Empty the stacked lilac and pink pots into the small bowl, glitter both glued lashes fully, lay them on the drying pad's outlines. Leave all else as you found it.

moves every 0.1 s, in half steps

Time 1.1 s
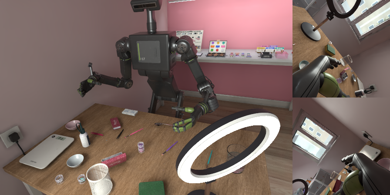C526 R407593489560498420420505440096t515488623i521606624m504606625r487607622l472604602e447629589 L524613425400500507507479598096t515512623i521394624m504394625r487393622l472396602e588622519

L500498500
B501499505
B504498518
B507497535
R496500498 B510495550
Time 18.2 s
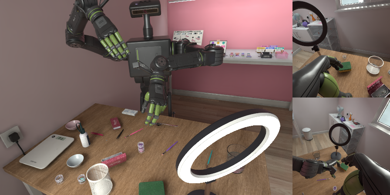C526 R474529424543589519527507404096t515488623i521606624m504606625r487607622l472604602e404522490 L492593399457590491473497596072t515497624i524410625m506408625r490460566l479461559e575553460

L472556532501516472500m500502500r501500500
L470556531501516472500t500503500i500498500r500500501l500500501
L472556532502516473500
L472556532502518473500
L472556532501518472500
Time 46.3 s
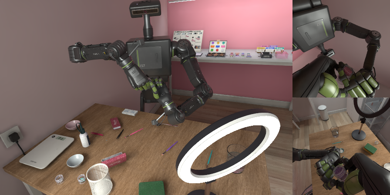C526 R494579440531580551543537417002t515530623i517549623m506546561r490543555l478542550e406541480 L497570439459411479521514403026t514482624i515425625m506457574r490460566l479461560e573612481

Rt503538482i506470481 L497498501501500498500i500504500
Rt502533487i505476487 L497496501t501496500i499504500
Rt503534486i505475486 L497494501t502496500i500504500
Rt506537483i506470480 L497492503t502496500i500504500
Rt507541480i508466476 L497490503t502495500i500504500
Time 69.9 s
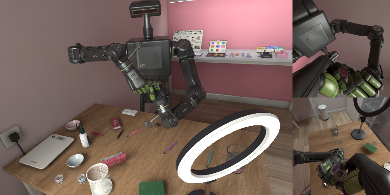C526 R493582440531580551543536417005t515529624i516557626m506544566r490541560l478540554e406542480 L495571440473405486522508403002t515470623i518453622m506453562r490457556l478458551e563614480

Rt500513496i502485494
Rt502528489i505471485m500500501l501500500
Rt504540479i509460474m500501500r500500498l501501498
Rm500501499
Rt505538480i508464476m500500499r500501497l500501498
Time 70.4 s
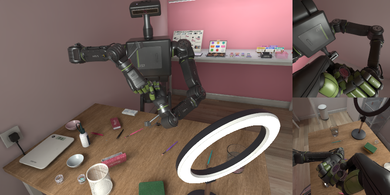C526 R493582440531580551543536417000t516533623i517551623m506545564r490541560l479541554e406542480 L495571440472405486522508403002t515470623i518453622m506453562r490457556l478458551e563613480

Rt504537481i507466478r500501497l500500498
Rm500499500l500500498
hold
hold
hold
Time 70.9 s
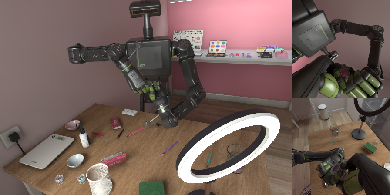C526 R493582440531580551543537417000t517533622i517551623m506546562r490542557l478541551e406542480 L495571440473405486522508403002t515470623i518453622m506453562r490457556l478458551e563613480

hold
Rt503531486i506471483m500499500r500501498l500501499
Rt501523491i504478489
Rt500516495i502485494m500499499l500501499
R498500506t500510498i502491498m500499500
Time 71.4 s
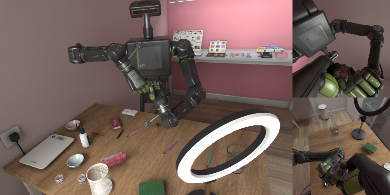C526 R493582440531580551543537417001t517533623i518552624m506546562r490543555l478542550e406542480 L495571440473405486522508403002t515470623i518453622m506453562r490457556l478458551e563613480

R498502506t500507499i500493498
Rt499504500i498494498
Rt499503500i499494498m500500501r500500501l501500501
Rt499502500i500495499m500499502r500499502l501499502
Rt499501500i500496499m500499504r500499503l501499503
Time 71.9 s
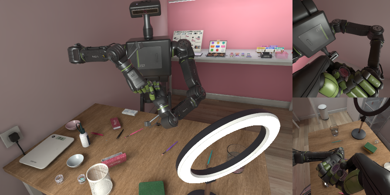C526 R493582440531580551543537417004t516531624i517555625m506545562r490543556l478542551e405543480 L495571440473405486522508403002t515470623i518453622m506453562r490457556l478458551e563613480

Ri500496499m500499504r500499503
Rt499501500m500499504r500499503l500499503
Ri500496499m500500504
Ri501495498m500500505r500499502l500499502
Rt500514496i503483494
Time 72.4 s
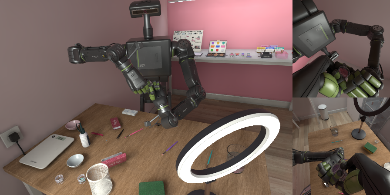C526 R493582440531580551543536417005t516530624i516556626m506544565r490541560l478540555e405543480 L495571440473405486522508403002t516470623i518453622m506453562r490457556l478458551e563613480

Rt502528488i506470484m500500503l501500500
Rt504540479i509460473m500500501r499501498l500501498
Rm500501499
Ri508465476r500501497l500501498
Ri507466478m500500501r500501497l500501498
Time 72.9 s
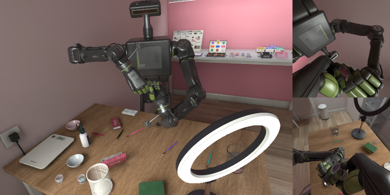C526 R493582440530580551543537418000t518534623i517549622m506546562r490542559l478541553e405543480 L495571440472405486522508403001t516470623i518453622m506453562r490457556l478458551e563613480

Rm500499501
hold
hold
hold
L502498501t505461482m500501501
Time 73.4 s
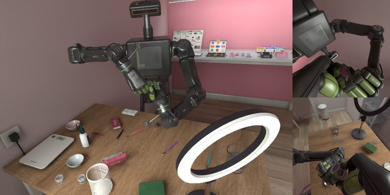C526 R493582440530580552543537418000t518534623i517550623m506547562r490542557l478542552e405543480 L495571440473405486522508403001t516470623i518453622m506453562r490457556l478458551e563613480

L502500501t503468487i504522486m500502503r500501501l500500501
L504502502t501489497i500499499m500503508r500502504
L504504502t499508501i497477503m500503510r500502508l501503505e504494495
L504506502t499512502i497473503m500502508r500501505l501502507e504496495
L504506502t499513501i497473501m500501506
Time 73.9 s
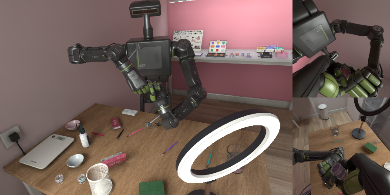C526 R492582440531580552543537418000t517534622i518549623m506547561r490542557l478542552e405543480 L496572440473405486522508403020t514478624i515430625m506456570r490459562l479461557e564613480

Rt502531486i506472483m500499501r500501499l500500499 L503504503t500511501i499488501m500500505r500500502
R499498502t501526489i504476487 L503504503501500498500t501507500i500498500m500500505l500500502
L504504502503502493500t501502500i500503500m500500503r500500502
L503504499506504485500t500498500i500503500r500500502
L503502499507506483500t500496500
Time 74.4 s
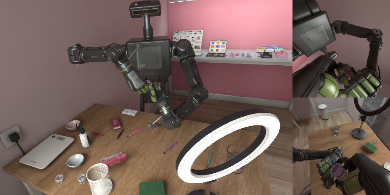C526 R492582440530580551543537418000t517532623i518549623m506546561r490543556l478542551e405543480 L496574439465408484521509403029t515484624i515424625m506456575r490459565l479461560e566613480

L503502499506506485500
L500502500504504491500
L497504501503502493500t501498500
L495504502
Rt502531487i505473484 Lt502499500
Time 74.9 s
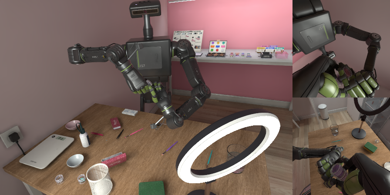C526 R492583440531580552543537418000t517533622i518549623m506546561r490543556l478542551e405543480 L496575439458411482519511402026t513481624i515424625m506457575r490459566l479461560e570612480

Rt503535484i506470481 L497502503t503499500
Rt504538481i507467478 Lt504499500
L499500502
Lt505500500
Lt506500500
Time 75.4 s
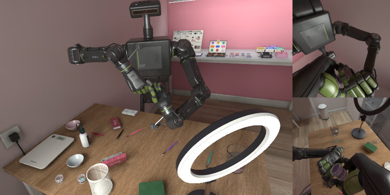C526 R492583440531580552543537418000t517533622i518548622m506546561r490543556l478542551e405543480 L495575439458411482519511402026t513481624i515424625m506457575r490459566l479461560e569612480

hold
Lt506500500
Lt507500500
Lt503495500i500505500
L497500503t502495500
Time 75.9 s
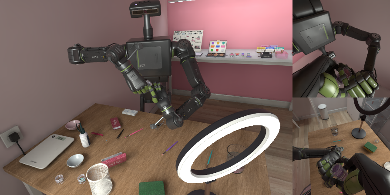C526 R492583440531580552543537418000t517533622i518548622m506546561r490543556l478542551e405543480 L496575439458411482519511402024t513480624i515427625m506457575r490459566l479461560e569612480

L497498503i500505500
Lt502496500i500505500
L497496503t503496500i500505500
Lt503495500i500506500
L497494501i500501500
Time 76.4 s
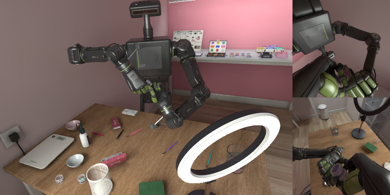C526 R492583440531580552543537417000t517533622i518548622m506546561r490543556l478542551e405543481 L495575439458411482519511403019t511479624i515432626m506457575r490459566l479461560e569612480

L497492501t504494500
L497490503
L495490502t504497500i500505499
L495490502t504493499i501510498m500500498r500500499l500500498
L495490502t504489498i501513497m500500497r500500497l501500497
